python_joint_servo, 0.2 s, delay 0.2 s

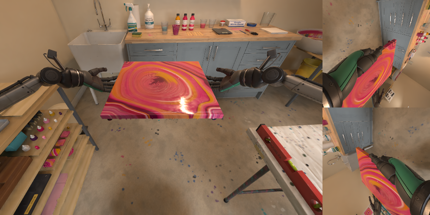R joints 72 65 -72 96 106 -26 123, 634 -192 223, 52 85 14, 43 -11 -90, 15, tips 69 88 87, 30 114 118, 6 122 125, -19 114 119, -43 97 103. L joints 58 61 -54 95 99 -33 124, 634 188 221, 50 -85 14, -43 -11 89, 16, tips 69 -87 87, 30 -115 118, 5 -122 125, -19 -115 119, -43 -97 103. Torso joints 279. Base. Head 0 38. Camera 126 0 489, 73 0 -68, 0 -100 0
right.servo_j([1.258, 1.131, -1.254, 1.672, 1.857, -0.461, 2.146])
right.gripper.move(0.015)
right.move_thumb(0.069, 0.088, 0.087)
right.move_index(0.030, 0.114, 0.118)
right.move_middle(0.006, 0.122, 0.125)
right.move_ring(-0.019, 0.114, 0.119)
right.move_little(-0.043, 0.097, 0.103)
left.servo_j([1.015, 1.063, -0.939, 1.662, 1.720, -0.573, 2.163])
left.gripper.move(0.016)
left.move_thumb(0.069, -0.087, 0.087)
left.move_index(0.030, -0.115, 0.118)
left.move_middle(0.005, -0.122, 0.125)
left.move_ring(-0.019, -0.115, 0.119)
left.move_little(-0.043, -0.097, 0.103)
torso.move(0.279)
base.move(0.000, 0.000, 0.000)
head.move(-0.001, 0.663)

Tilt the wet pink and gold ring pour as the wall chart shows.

right.servo_j([1.260, 1.135, -1.256, 1.678, 1.853, -0.459, 2.155])
right.gripper.move(0.014)
right.move_middle(0.006, 0.119, 0.126)
right.move_little(-0.042, 0.097, 0.104)
left.servo_j([1.014, 1.066, -0.938, 1.667, 1.721, -0.572, 2.166])
left.gripper.move(0.015)
left.move_index(0.030, -0.114, 0.119)
left.move_middle(0.007, -0.120, 0.126)
left.move_little(-0.042, -0.097, 0.103)
base.move(0.011, 0.007, 0.024)
